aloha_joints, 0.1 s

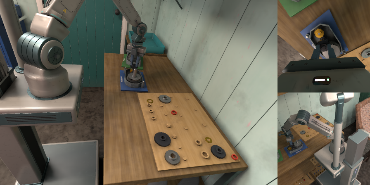R joints -58 42 -30 102 28 44 -44, 475 307 896, 0 0 -100, 84 -54 0, 25. Torso joints 535. Base. Camera 262 -574 1341, 24 77 -59, 97 -19 15
[-1.020, 0.725, -0.521, 1.782, 0.493, 0.772, -0.761, 0.23, 0.535, 0.000, 0.000, 0.000]

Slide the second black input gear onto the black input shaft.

[-0.994, 0.767, -0.487, 1.788, 0.516, 0.720, -0.780, 0.00, 0.535, 0.000, 0.000, 0.000]
